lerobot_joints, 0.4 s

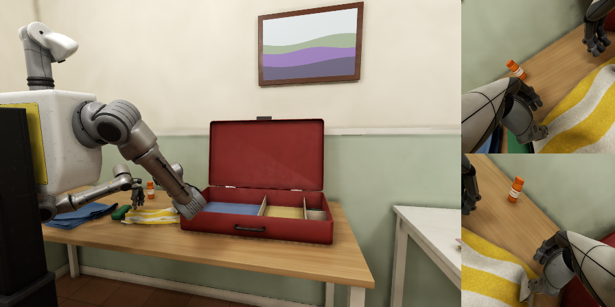R joints 30 22 -44 96 16 -69 36, 655 -86 53, 0 0 -100, 95 31 0, 39, tips 14 23 134, 25 78 136, 6 79 136, -11 79 131. L joints 18 14 -41 105 -9 -88 59, 583 112 51, 0 0 -100, -98 -22 0, 40, tips 14 -23 134, 25 -78 135, 6 -78 136, -12 -80 131. Torso joints 815. Base. Camera -506 -756 509, 95 29 -14, 29 -96 -2
{"right_j1.pos": 29.8, "right_j2.pos": 22.2, "right_j3.pos": -43.7, "right_j4.pos": 96.2, "right_j5.pos": 15.6, "right_j6.pos": -69.2, "right_j7.pos": 36.3, "right_grip.pos": 38, "right_thumb_x.pos": 14.1, "right_thumb_y.pos": 23.1, "right_thumb_z.pos": 134.0, "right_index_x.pos": 24.9, "right_index_y.pos": 78.4, "right_index_z.pos": 135.6, "right_middle_x.pos": 6.2, "right_middle_y.pos": 78.6, "right_middle_z.pos": 135.6, "right_ring_x.pos": -11.4, "right_ring_y.pos": 79.1, "right_ring_z.pos": 131.1, "left_j1.pos": 18.2, "left_j2.pos": 14.3, "left_j3.pos": -40.9, "left_j4.pos": 104.8, "left_j5.pos": -9.0, "left_j6.pos": -88.4, "left_j7.pos": 58.7, "left_grip.pos": 38, "left_thumb_x.pos": 14.0, "left_thumb_y.pos": -22.6, "left_thumb_z.pos": 133.7, "left_index_x.pos": 24.9, "left_index_y.pos": -78.4, "left_index_z.pos": 135.1, "left_middle_x.pos": 6.4, "left_middle_y.pos": -78.4, "left_middle_z.pos": 135.8, "left_ring_x.pos": -11.5, "left_ring_y.pos": -79.5, "left_ring_z.pos": 131.0, "t1.pos": 814.7, "forward.pos": 0.0, "left.pos": 0.0, "turn_left.pos": 0.0}

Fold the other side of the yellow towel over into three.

{"right_j1.pos": 28.0, "right_j2.pos": 23.3, "right_j3.pos": -42.5, "right_j4.pos": 103.3, "right_j5.pos": 13.9, "right_j6.pos": -75.2, "right_j7.pos": 39.1, "right_grip.pos": 38, "right_thumb_x.pos": 14.3, "right_thumb_y.pos": 23.0, "right_thumb_z.pos": 134.0, "right_index_x.pos": 24.9, "right_index_y.pos": 78.5, "right_index_z.pos": 135.6, "right_middle_x.pos": 6.2, "right_middle_y.pos": 78.7, "right_middle_z.pos": 135.6, "right_ring_x.pos": -11.4, "right_ring_y.pos": 79.1, "right_ring_z.pos": 131.1, "left_j1.pos": 17.8, "left_j2.pos": 16.0, "left_j3.pos": -41.2, "left_j4.pos": 111.1, "left_j5.pos": -7.1, "left_j6.pos": -91.7, "left_j7.pos": 56.2, "left_grip.pos": 38, "left_thumb_x.pos": 14.3, "left_thumb_y.pos": -22.4, "left_thumb_z.pos": 133.7, "left_index_x.pos": 24.9, "left_index_y.pos": -78.3, "left_index_z.pos": 135.2, "left_middle_x.pos": 6.3, "left_middle_y.pos": -78.4, "left_middle_z.pos": 135.8, "left_ring_x.pos": -11.5, "left_ring_y.pos": -79.6, "left_ring_z.pos": 131.0, "t1.pos": 814.5, "forward.pos": 0.0, "left.pos": -0.2, "turn_left.pos": 0.0}
